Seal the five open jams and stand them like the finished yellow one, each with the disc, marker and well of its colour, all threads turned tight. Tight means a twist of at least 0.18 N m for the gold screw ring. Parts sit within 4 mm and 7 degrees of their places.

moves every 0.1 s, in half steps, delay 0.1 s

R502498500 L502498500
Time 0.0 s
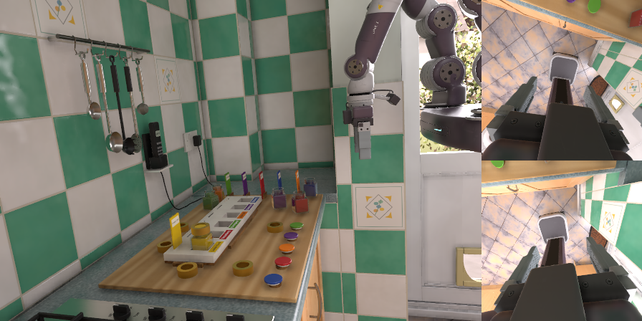C509 R600546551501600500519500598094e630426548 L579546493501600500520500598094e611430474

B503501499
B512503497
L500500498 B525505494
B537508492
B547511490
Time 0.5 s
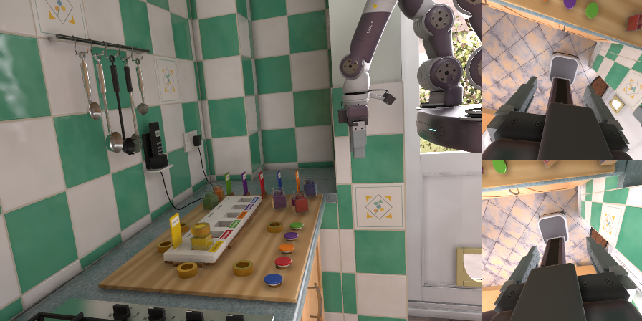C509 R593545552500600500521500598094e621426549 L571545494500600500522500598094e601430474

B554512488
R495500497 B558512486
B560513486
B558513487
B554512488
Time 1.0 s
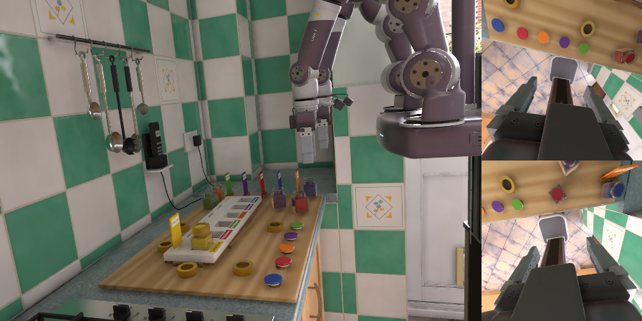C509 R562546555501600500526500597094e592426551 L538546499501600500526500596094e568430477

B548510489
B539508491
B528506493
B515504496
hold
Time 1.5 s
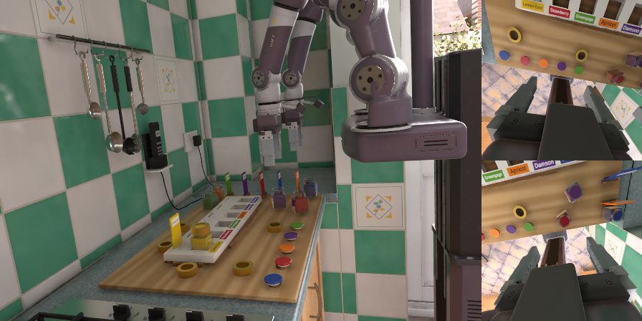C509 R544546558501600500529500596094e576426553 L518546503501600500529500596094e550429480

hold
hold
hold
hold
hold
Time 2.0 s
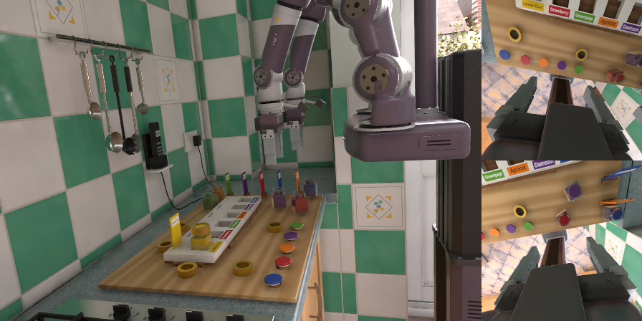C509 R545546558501600500529500596094e575426553 L520546503501600500529500596094e549430480

hold
hold
hold
R504502499 L504502499
R500516500e498516501 L502516499e498516501
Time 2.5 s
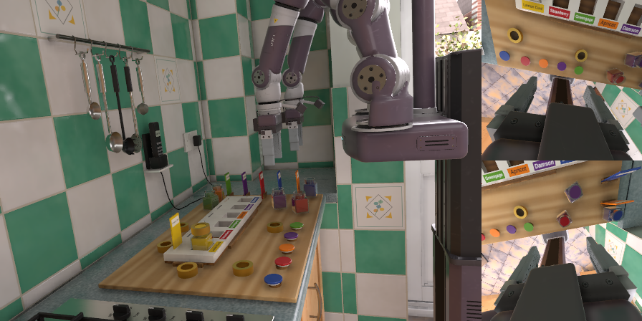C509 R545546558501600500529500596094e575426553 L520546503500600500529500596094e549430480

R500532500e500534500 L500532500e500534500
R500544500e500544500 L499544498e500544500
R501546497e496546501 L501546497e496546501
R503542497e498544501 L504542499e498544501
R504532499e508536497 L504532499e505538496
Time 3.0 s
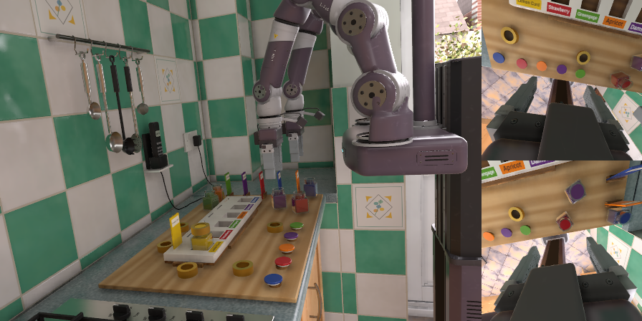C509 R545556558501600500529500596094e574435553 L519556503501600500529500596094e548438481

R502516499e508522499 L502516499e505522496
hold
hold
hold
hold
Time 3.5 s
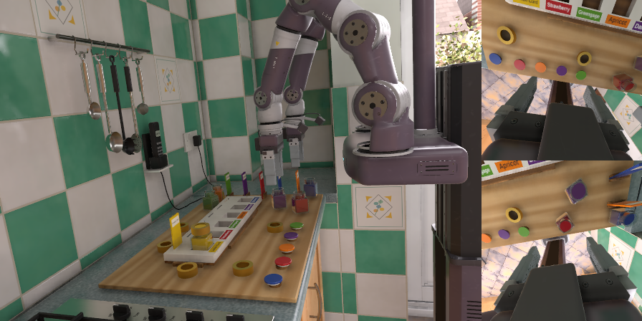C509 R545560558501600500529500596094e575440553 L519560503501600500529500596094e549443480

R502506499502504499500 L502516493
R503514501503512501500 L501536485500498500500
R501526504508530504500 L499556466500494500500
R502538506512548504500 L496568444500492500500
R502548506517560507500 L495572422501488502500
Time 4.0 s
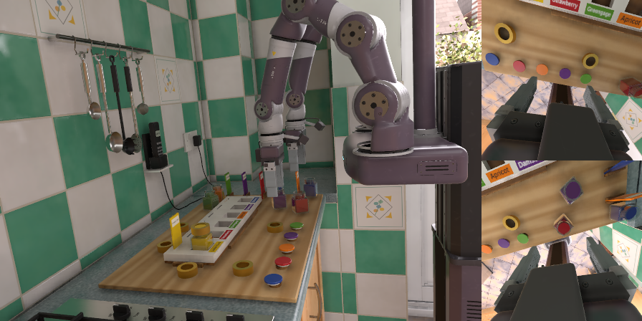C509 R545564559500600504544496590094e572442553 L519569498501600500527500596094e544447482

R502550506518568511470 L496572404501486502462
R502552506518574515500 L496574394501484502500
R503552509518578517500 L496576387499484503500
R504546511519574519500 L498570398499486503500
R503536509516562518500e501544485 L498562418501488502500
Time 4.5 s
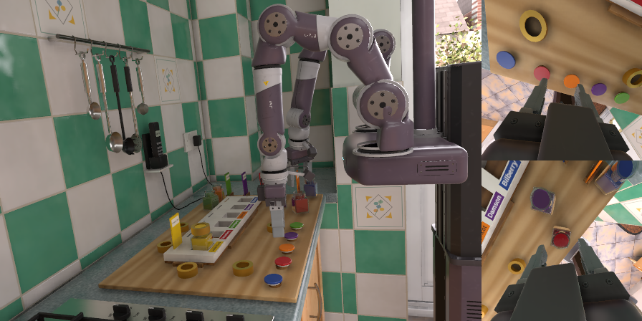C509 R545580562497597524593494537064e574460548 L518591469500600500512500599056e524464469

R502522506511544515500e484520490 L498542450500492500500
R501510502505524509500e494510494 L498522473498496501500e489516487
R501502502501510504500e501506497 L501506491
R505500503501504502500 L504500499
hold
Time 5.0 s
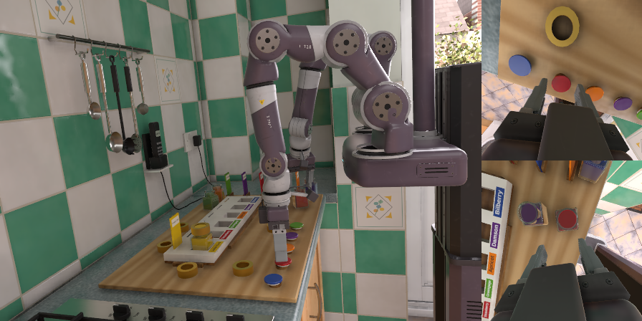C509 R545583563496595530599499516064e572464546 L517597462500600500508500600056e520470462

hold
R503498508
R504498518500502500500e495496510
R509500541500504500500e493496523
R515500565501506502500e499500536
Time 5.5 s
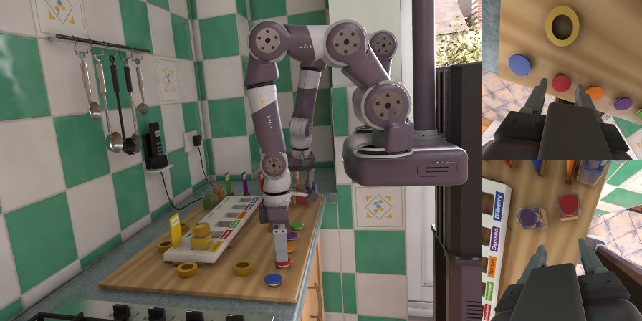C509 R545583567496595530599500515064e572463549 L517597462500600500508500600056e519470463

R517500577503508501500e506500542
R516500573502508499500e507504540
R513508551
R507520527503502501500
R503536509
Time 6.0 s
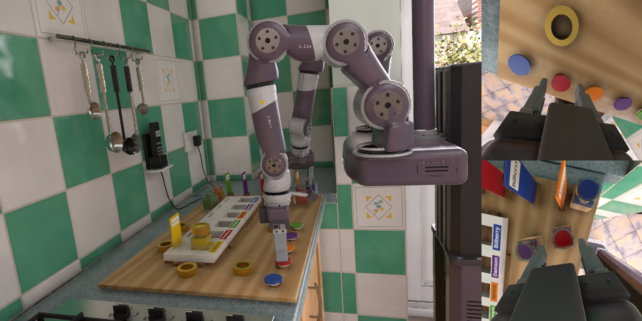C509 R548586583497595531600500510064e573466558 L517597462500600500508500600056e519470463

R503546503
R504536499e487534504
R502522499500500500500
R500510500
R502504499500500500460
